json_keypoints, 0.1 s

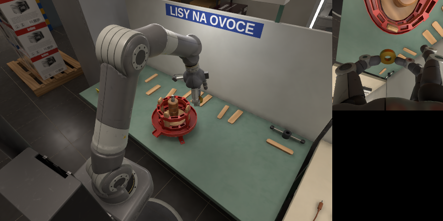R 590 -84 271, 6 -17 -98, 94 33 0, 34, tips 0 -29 158, 30 95 176, 0 28 161, -30 96 176. Base. Camera -100 -361 926, 59 41 -70, 51 -86 -7
{"arm": {"points": [582.4, -63.7, 388.9, 564.2, -92.5, 270.8, 615.1, -74.9, 270.9], "thumb": [0.0, -29.2, 158.3], "index": [30.3, 94.6, 176.2], "middle": [0.0, 27.9, 160.5], "ring": [-30.3, 95.7, 175.8]}, "base": [0.0, 0.0, 0.000]}

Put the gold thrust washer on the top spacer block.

{"arm": {"points": [580.9, -18.5, 399.4, 567.1, -43.8, 281.3, 605.4, -34.4, 281.3], "thumb": [0.0, -21.3, 154.3], "index": [30.3, 95.2, 176.0], "middle": [0.0, 16.4, 155.5], "ring": [-30.3, 95.5, 175.8]}}
